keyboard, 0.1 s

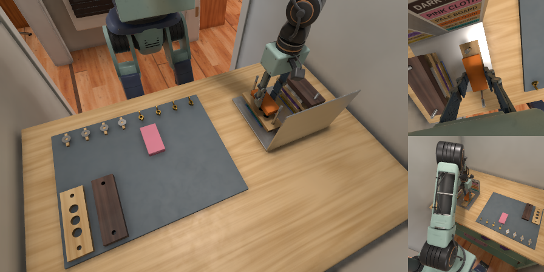R 223 513 474, 0 100 0, -92 0 -40, 44. Base. Camera 605, 4 84 53, 100 -5 0

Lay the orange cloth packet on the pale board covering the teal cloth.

> a1 f7 x7
